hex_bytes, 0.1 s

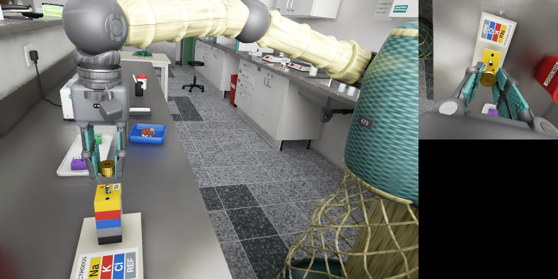R -162 252 405, 0 100 0, -97 0 -22, 29. Camera 413, 4 42 91, 100 -10 0

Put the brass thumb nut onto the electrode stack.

8667FB808800800801C90
